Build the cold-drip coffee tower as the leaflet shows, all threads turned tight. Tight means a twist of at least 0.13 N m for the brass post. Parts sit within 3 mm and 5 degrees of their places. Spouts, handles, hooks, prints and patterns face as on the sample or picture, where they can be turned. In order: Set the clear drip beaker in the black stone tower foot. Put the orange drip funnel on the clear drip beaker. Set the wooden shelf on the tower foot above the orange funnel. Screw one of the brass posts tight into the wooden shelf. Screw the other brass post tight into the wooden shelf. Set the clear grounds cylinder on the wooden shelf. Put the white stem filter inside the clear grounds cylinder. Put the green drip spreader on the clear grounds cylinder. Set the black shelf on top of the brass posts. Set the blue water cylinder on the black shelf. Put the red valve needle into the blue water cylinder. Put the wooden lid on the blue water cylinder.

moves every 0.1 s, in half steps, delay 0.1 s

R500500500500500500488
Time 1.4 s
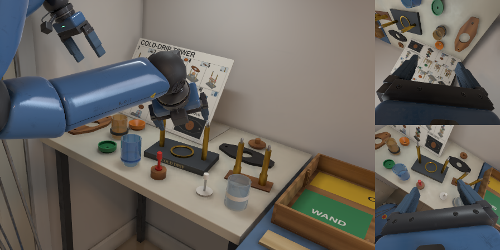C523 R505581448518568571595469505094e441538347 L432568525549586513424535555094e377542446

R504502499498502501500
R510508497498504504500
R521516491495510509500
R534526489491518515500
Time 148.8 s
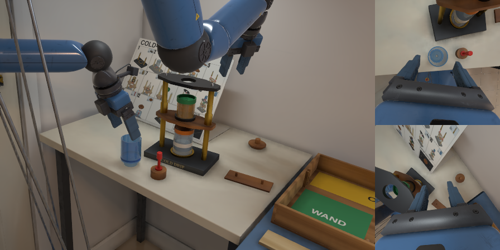C523 R542568508492592539594493535048e504530421 L468606478528593525567500425082e375542439

R590530543507552505500
R586530541508550506500
R576526536507542505500
R561520527507534505500
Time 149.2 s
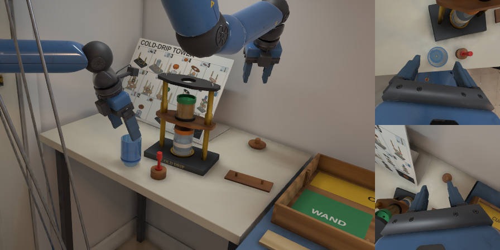C523 R561574517503590544600498498048e513522428 L468606478528593525567500425082e375542439

R539512519505524503500
R523506512504516502500
R511502504
R503500500
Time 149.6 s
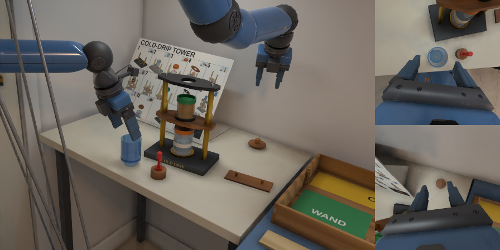C523 R570577521508588546598501481048e516519431 L468606478528593525567500425082e375542439

hold
hold
L503508500
L505516503
L508530506
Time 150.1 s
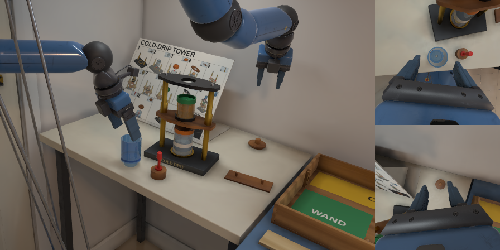C523 R570577521508588546598500481048e516519431 L468607478528593525567500425082e376542440

L510540510
L510538510
L509530508
L507522505
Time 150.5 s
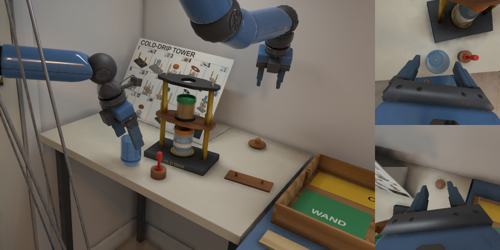C523 R570577521508588546598500481048e516519431 L470615480528593525567500425082e380543441

L505516503
hold
hold
hold
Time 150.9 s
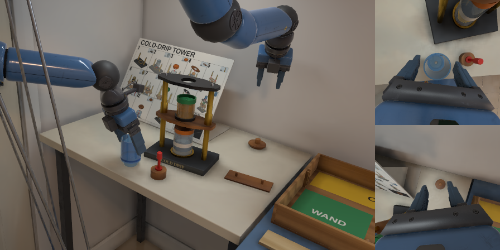C523 R570577521508588546598500481048e516519431 L471618481528593525567500425082e382543441

L500500500500500500460
L500500500500500500460
L500500500500500500460
hold
L500500500500500500460
L500498500500500500460
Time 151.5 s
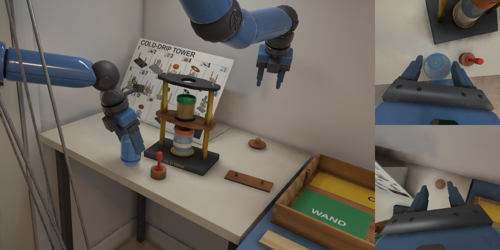C523 R570577521508588546598500481048e516519431 L471618481528593525567500425058e382543441

L500498500500500500490
L500500500500500500490
L499500498500500500490
hold
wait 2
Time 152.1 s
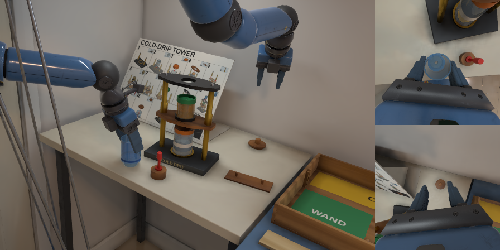C523 R570577521508588546598500481048e516519431 L471618481528593525567500425057e381543441

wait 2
L500488500
L500476500
L500456500
L500436500
L500414500
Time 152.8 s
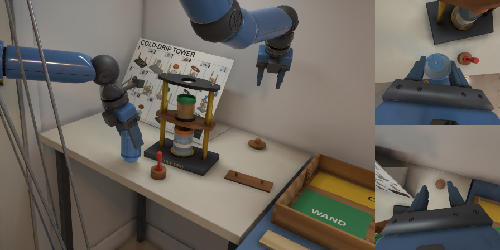C523 R570577521508588546598500481048e516519431 L471613481528593525567500425057e380543441

L500400500
L500394500
L500394500
L500392500
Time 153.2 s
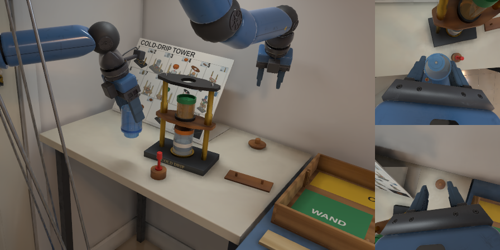C523 R570577521508588546598500481048e516519431 L471589481528593525567500425057e380543440

L503392500
L512394505
L526398510
L548410517
